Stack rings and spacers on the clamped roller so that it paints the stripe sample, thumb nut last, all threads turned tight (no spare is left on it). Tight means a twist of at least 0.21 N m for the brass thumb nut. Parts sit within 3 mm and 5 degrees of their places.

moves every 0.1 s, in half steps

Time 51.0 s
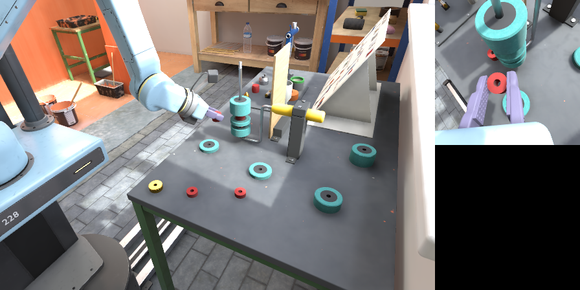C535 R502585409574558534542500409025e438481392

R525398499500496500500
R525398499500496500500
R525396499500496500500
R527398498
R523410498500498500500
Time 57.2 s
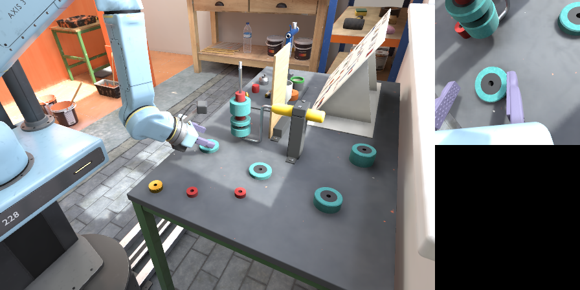C535 R495603399577558527533500406072e448492392

R508536503
R503522503
R501512502
hold
hold
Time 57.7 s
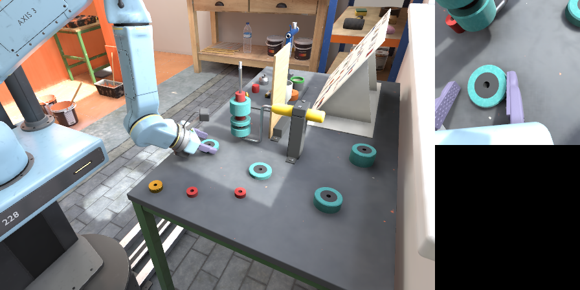C535 R496608399577558527533500406072e451498394

R499500498500500500460
R499500498500500500460
R500500500500500500460
R500500500500500500460
R500500500500500500490
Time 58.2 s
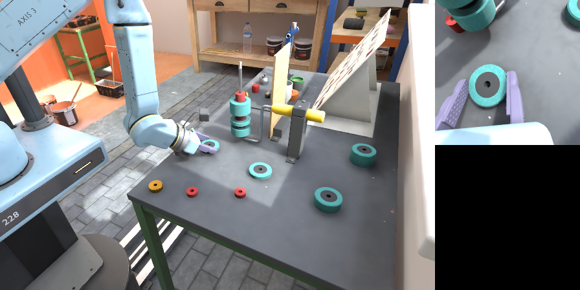C535 R496608399577558527533500406054e451498394

R500500500500500500490
R500498500500500500490
R500484500
R500466500
R503438501
R507416502500498500500
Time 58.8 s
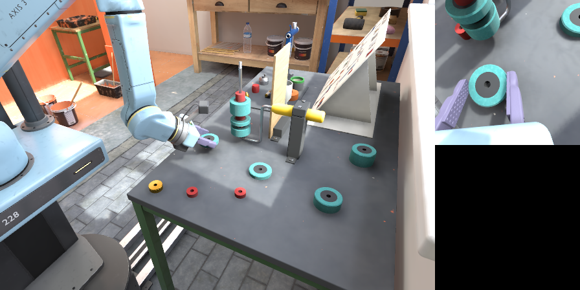C535 R496601399577558527533500406054e446491392

R514402503500496500500
R522398506500494500500
R527396509500492500500
R532396509500492500500
R533396508501492502500
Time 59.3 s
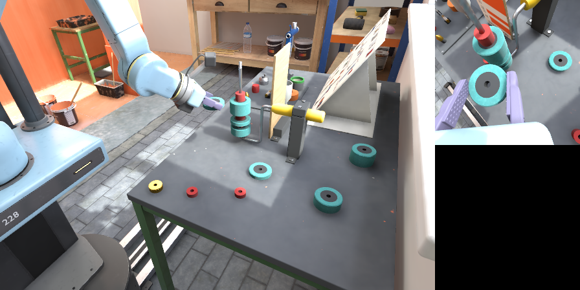C535 R502572401575558531539500408054e427470383

R530396510500490500500
R526406507500492500500
R524418508500492500500
R519442505
R512464502
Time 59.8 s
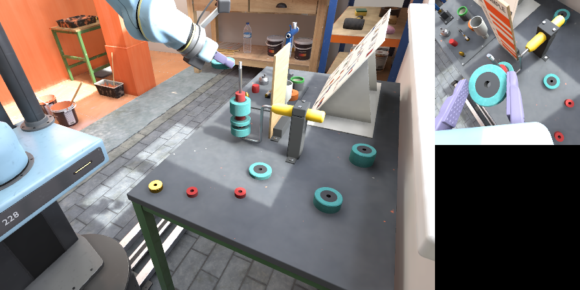C535 R508550403573558537545500411054e415461373

R505484502500498500500
hold
hold
hold
R513502506
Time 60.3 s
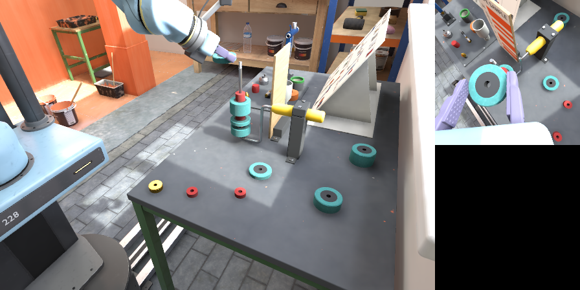C535 R509547403572558537546500411054e415461372

R527502513
R540504521
R544504524
R530510516
R513514506
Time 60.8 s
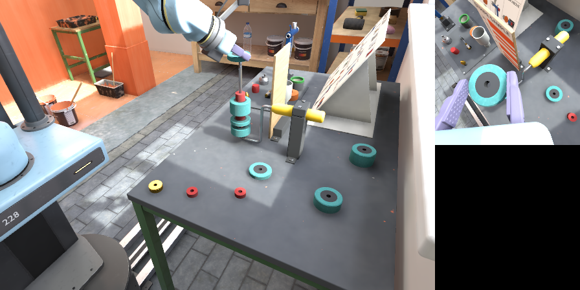C535 R518548408572559537546500411054e422465373

R503514501
R501518502
R500520500
R499524498e512510504
R500542500e521516511
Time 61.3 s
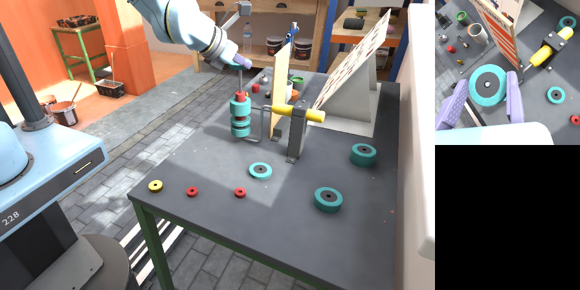C535 R519554408572558537546500411054e425467376

R500560500
R498568501
R498560501
R500544500
R500526500
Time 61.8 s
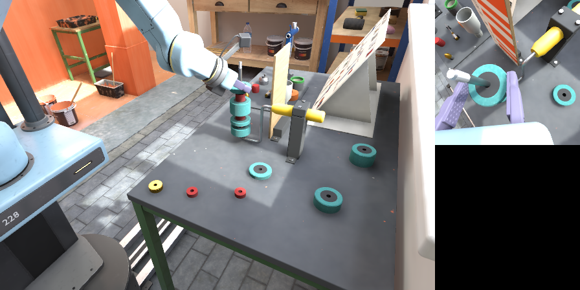C535 R519569408572558537546500411054e433475381

R498510501
hold
hold
R500500500500500500518
hold
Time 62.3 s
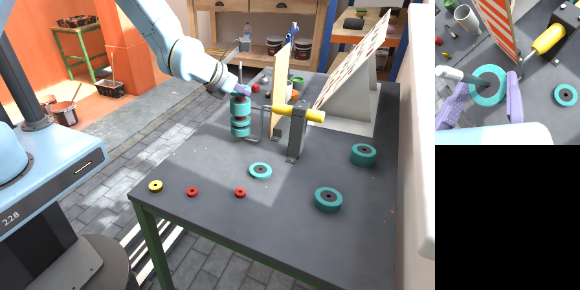C535 R519571408572558537546500411055e434475382

hold
hold
R497498499
R491494493
R483488483500500500468
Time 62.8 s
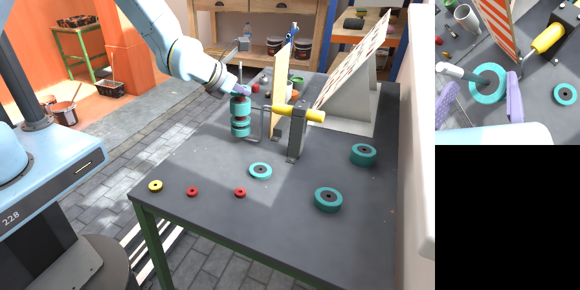C535 R518570408572558537546500411072e433475382

R462484468
R446486455500502500500
R457508435500510500500
R482536421500516500500
R495554416500518500500
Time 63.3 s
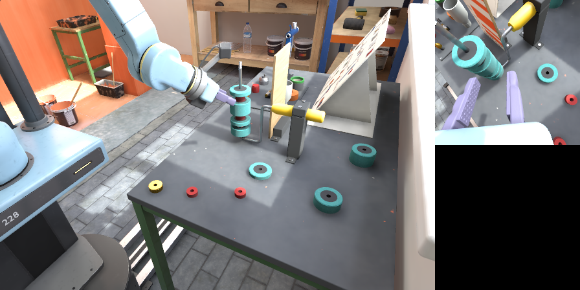C535 R509571393575558532540500408040e430471377

R497556415500518500500
R499556416500520500500e542534475
R499556416500520500500
R499556416500520500500
R500554418500518500500
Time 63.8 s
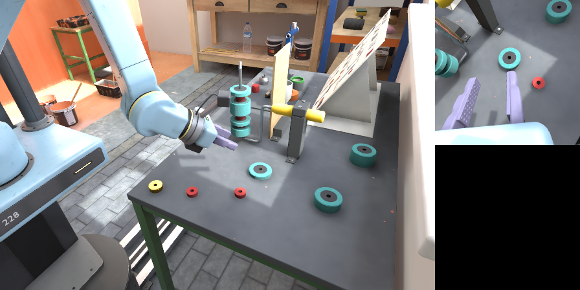C535 R508587369579558518522500403040e441481371

R499548427500516500500
R498538441500514500500
R499526460500510500500
R499516475500506500500
R500508489
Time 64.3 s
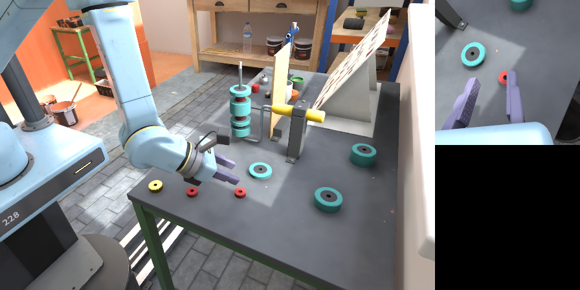C535 R508596355581558509511500401040e448489365

hold
R500500500
hold
R500502500
R505510502
R510520503
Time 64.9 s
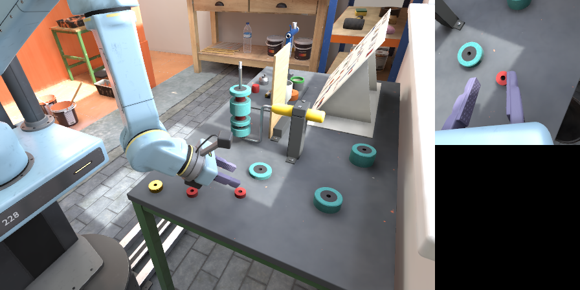C535 R509598355581558509511500401040e449490365

R514536503
R519546503
R513540501
R506528500
R502516499
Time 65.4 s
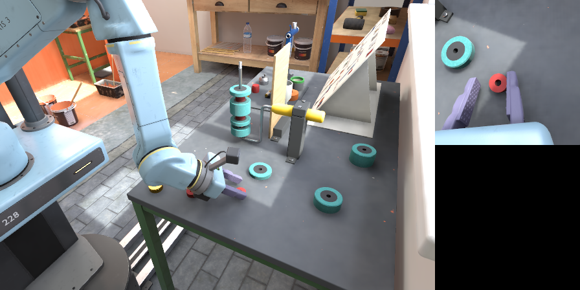C535 R512607355581558509511500401040e455499366

R500510500
hold
R500500500
R500500500500500500460
hold
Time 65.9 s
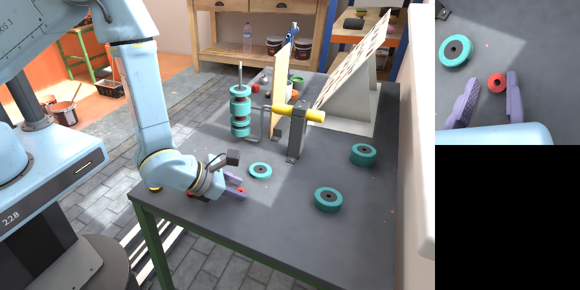C535 R512608355581558509511500401036e456500366

R500500500
hold
hold
hold
R500498500
R500486500
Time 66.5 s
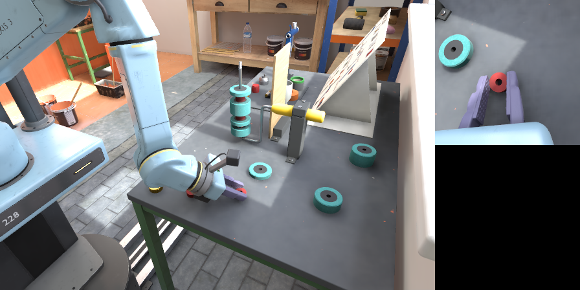C535 R512608355581558509511500401024e456500366

R500468500
R500442504
R501424513500498500500
R501418536499494503500
R501420558499488503500
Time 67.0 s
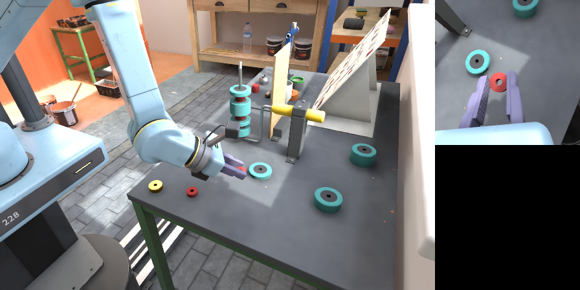C535 R512592359580558511513500401024e446486368

R499426574500486500500
R498428578502484499500
R499430580500484500500
R502430581500484500500
R500430582500484500500
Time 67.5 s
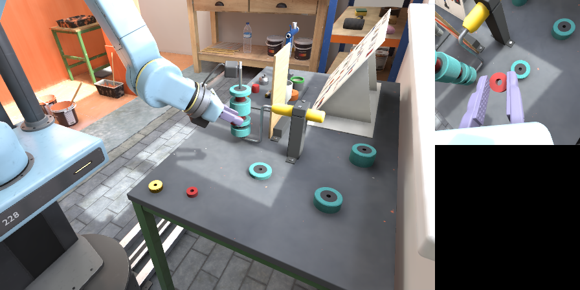C535 R512572380578558522527500404024e431472374

R500430582500482500500
R500428582500484500500
R500430577500484500500
R500438571500486500500
R499448558500488500500
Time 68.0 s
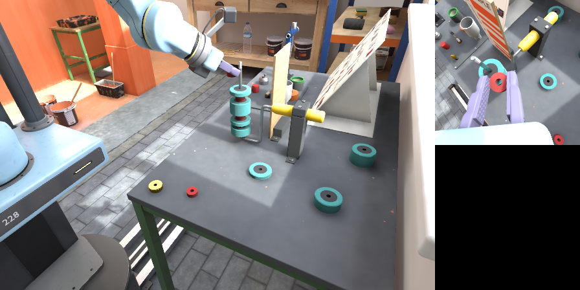C535 R511553402574559534542500409024e419464376

R500462543500490500500
R501476525
R500490511502498499500
hold
hold
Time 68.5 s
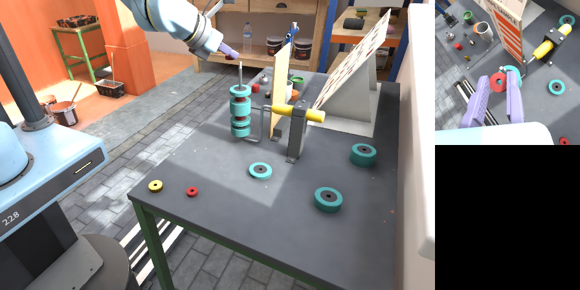C535 R511547409572558537546500411024e416462375

hold
R514502508
R527504513
R527510515
R521512511
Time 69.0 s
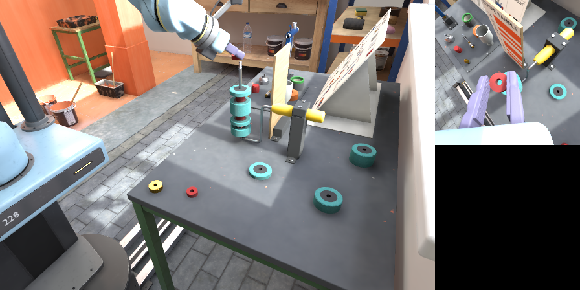C535 R515548411572558537546500411024e420464376

R511514506
R503518501
R500518500
R500520500
R500530500e517512506
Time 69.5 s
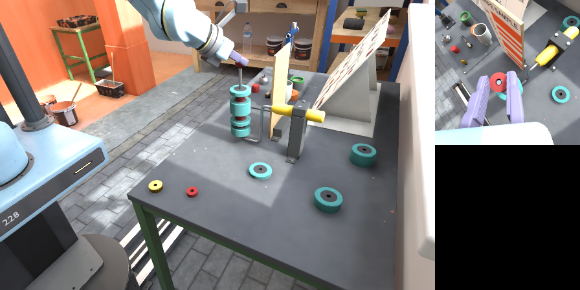C535 R517553411572558537546500411024e423467379

R500544500498500501500
R500556500
R498560501
R500544500
R500526500
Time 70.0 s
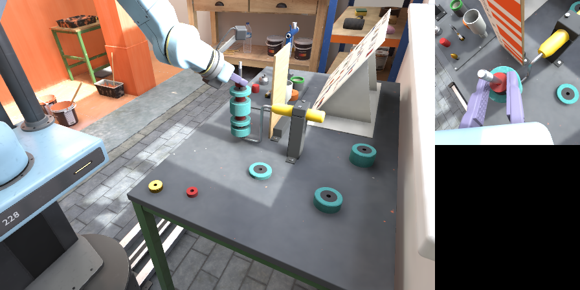C535 R517565412572559537546500411024e430472384

R497512499
hold
R500500500
hold
R500500500500500500516
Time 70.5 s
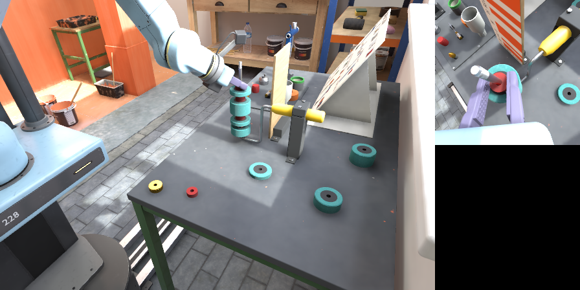C535 R517568411572559537546500411024e431473384

hold
hold
hold
R497498499
R491492493
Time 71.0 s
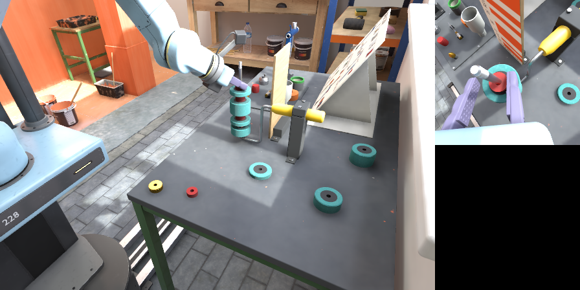C535 R517567411572559537546500411040e431473384

R482486481500500500532
R469492459502502499500
R461506438502506499500
R475530426500510500500
R496556420500514500500
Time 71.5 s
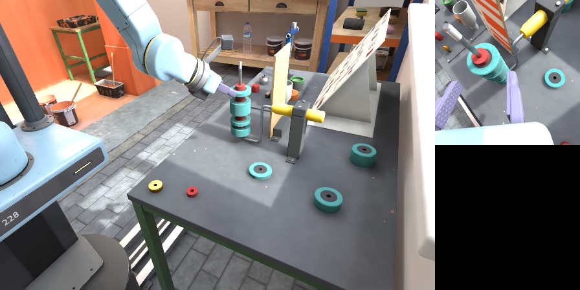C535 R510568399574558534542500409072e428470379

R513572418500514500500
R522570420501514497500
R532570423501516497500
R539568429500514500500
R540560439500512500500e550556474
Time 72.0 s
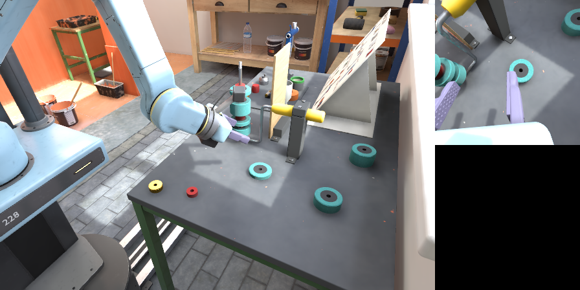C535 R517588377578557524529500404072e445485374

R539550450499512498500e542550477
R529536465499508498500e529536486
R518520480500504500500
R509508490
hold
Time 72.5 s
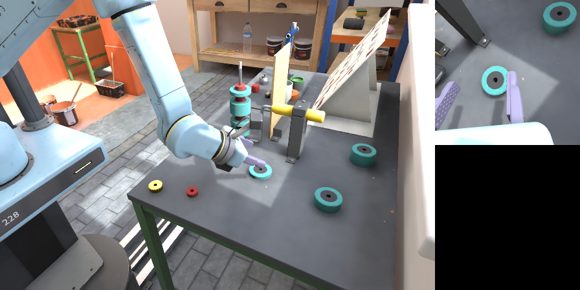C535 R524596368580557519523500403072e452493370

hold
R499500503
R501502502
R504510500
R508522503
R513536506
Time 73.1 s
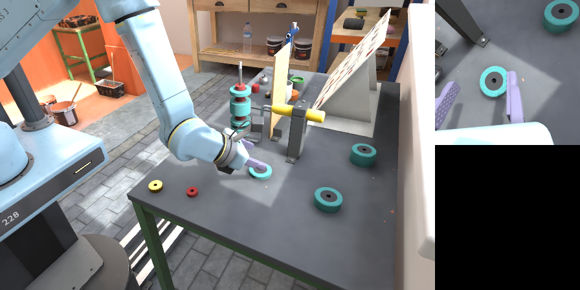C535 R525599369580557519523500403072e453495371

R517544506
R514540503
R504528500
R500516500
R500508500
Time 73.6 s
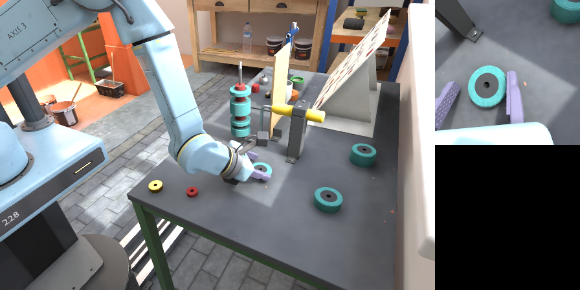C535 R527608370580557519523500403072e458504372

hold
hold
R500500500500500500460
R500500500500500500460
R500500500500500500460
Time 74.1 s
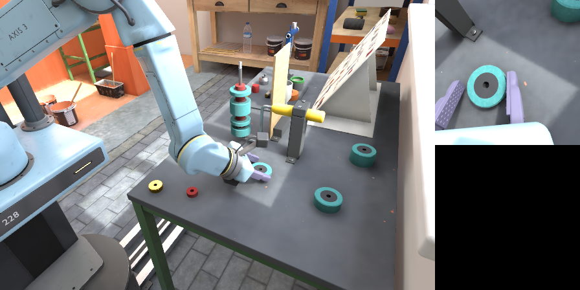C535 R527608370580557519523500403059e458504372

R500500500500500500460
R500500500500500500490
R500500500500500500490
R500498500500500500490
R500486500
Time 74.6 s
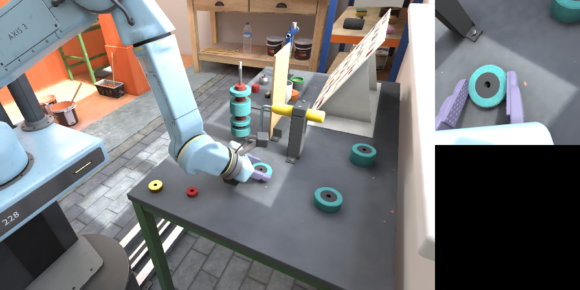C535 R527608370580557519523500403055e458504372

R498468501
R497440503
R495420510500498500500
R487410527500494500500
R478412543500492500500
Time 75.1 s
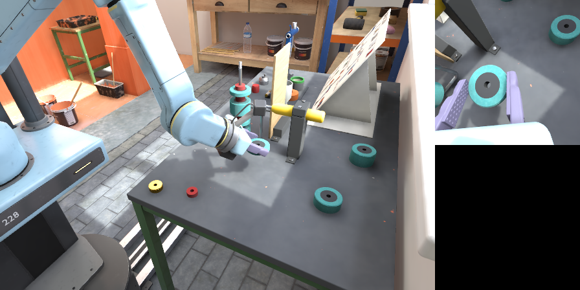C535 R525588374580557521526500403055e449490372

R473412556500490500500
R470416559500488500500
R470416559500486500500
R468416562500486500500
R468416562500486500500
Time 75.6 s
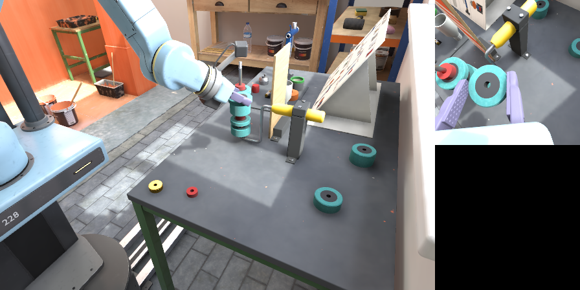C535 R516565390577556531537500407055e431472375

R470416561500486500500
R472424554500488500500
R475436546500490500500
R483454533
R492472518500496500500
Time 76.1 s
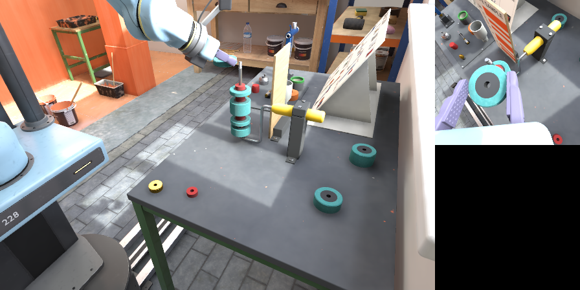C535 R509548403574556537545500411055e416462375

R497488510
hold
hold
hold
R511502506
R524502512
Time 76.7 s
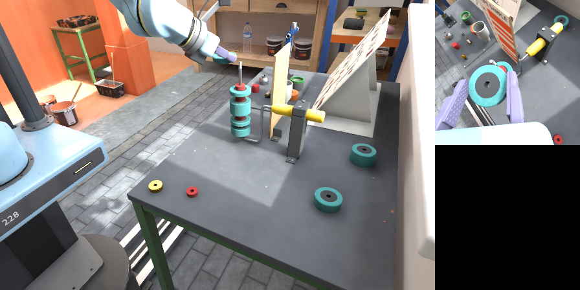C535 R510547404573556538546500411055e415461374

R538504520
R544504524
R535508518
R518510508
R505514502
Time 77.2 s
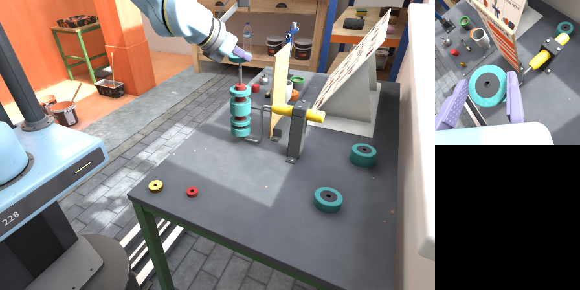C535 R519549408573557538546500411055e422466376

R500516500
R498516501
R500518500
R500528500e516512502
R500538500e522516506
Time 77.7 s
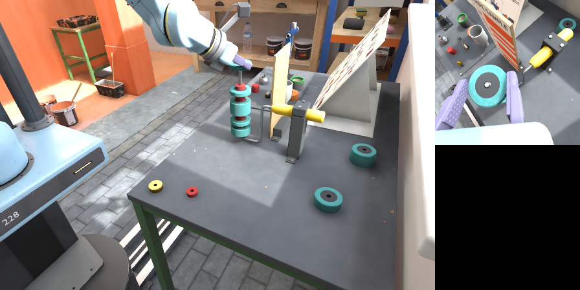C535 R519553408573557538546500411055e425468378

R499546498
R498548501
R500532500
R500516500
R500506500
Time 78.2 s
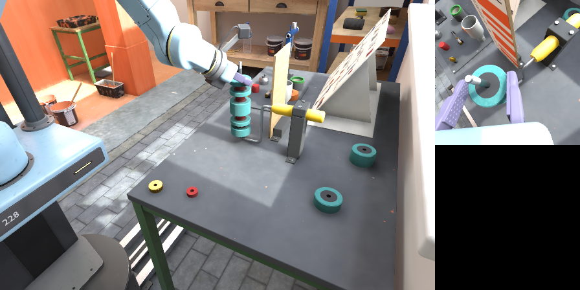C535 R519564408573556538546500411055e430472382

R500506500
R500504500
R500504500
R500504500
hold
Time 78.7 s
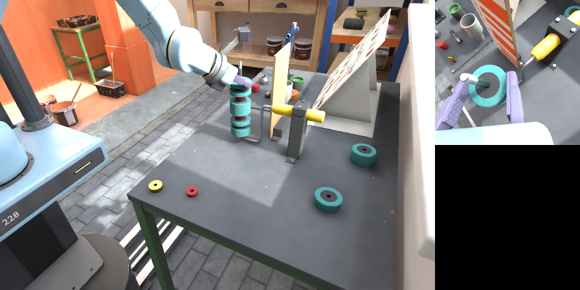C535 R519565408573556538546500411055e431473382

hold
R500500500500500500517
hold
hold
hold
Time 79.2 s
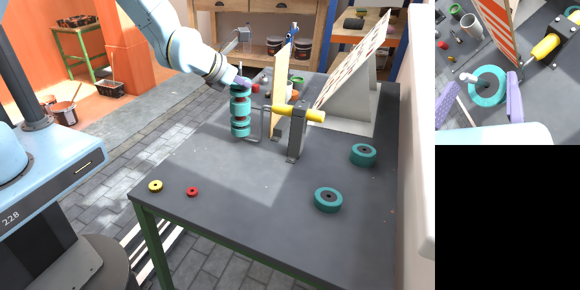C535 R519565408573556538546500411072e431473382

hold
hold
R494496496
R484490487
R466486473500500500468
R442486456
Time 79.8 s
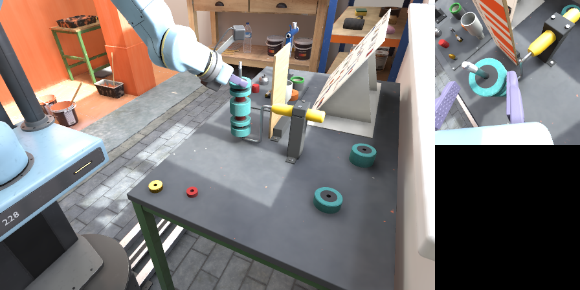C535 R516564406573556538546500411072e428470380

R432502441499502503500
R440532429499504503500
R450556423499504503500
R452564422500506504500
R453562424499506503500
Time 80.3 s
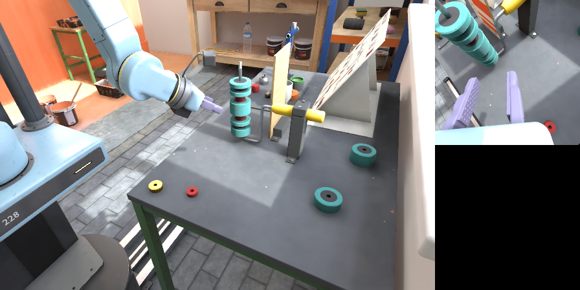C535 R499573386573558535543500410040e428469373

R453562424499506503500
R453564424500506504500
R453562424499504503500
R456560427499504503500
R462554436499504503500
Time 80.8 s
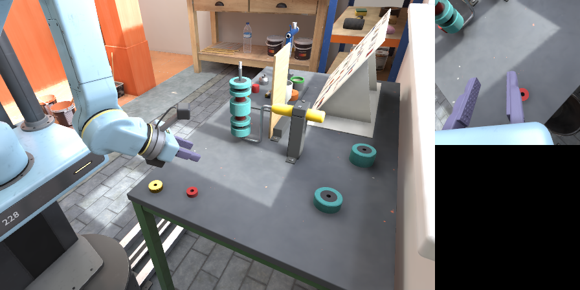C535 R487590365574561530538500408040e439479362

R469542450499504503500
R479526468
R487514484
hold
hold
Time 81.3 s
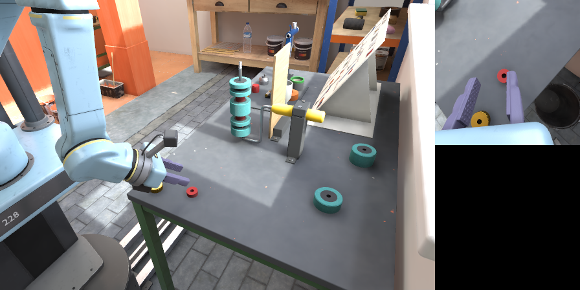C535 R482596356573562529537500407040e444485355

hold
R504510500
R510522503
R517538506e528534495
R520544507
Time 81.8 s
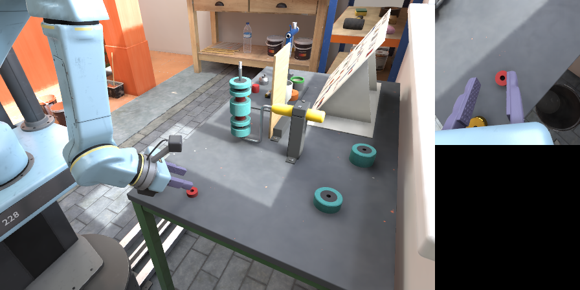C535 R484601357573562529537500407040e447489354

R514540503
R505530502
R501518502
R501510502
hold
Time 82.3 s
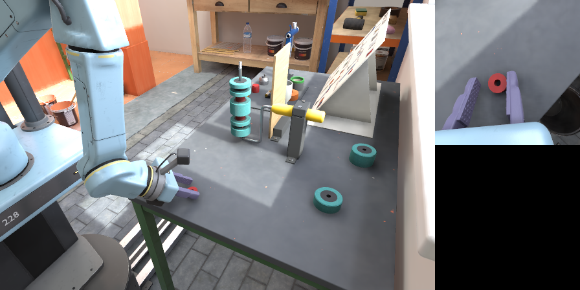C535 R486608358573562529536500407040e453496354

hold
R500498500500500500460
hold
hold
hold
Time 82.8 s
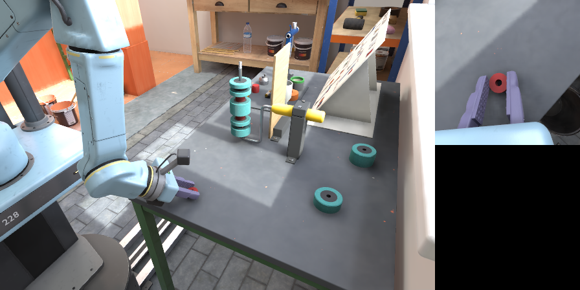C535 R486608358573562529536500407025e453496354

hold
hold
R500498500
R500484500
R500466500
R502440506
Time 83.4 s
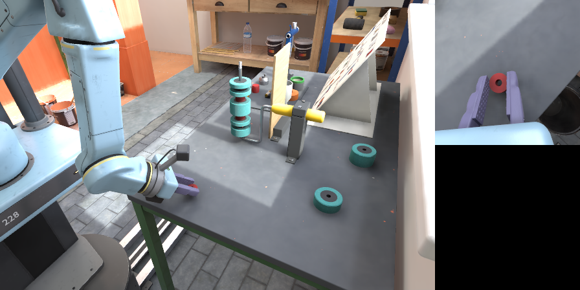C535 R486604358573562529537500407025e450493355

R508422514
R520416535500498500500
R530422555
R538428569498496501500
R539430573498494501500
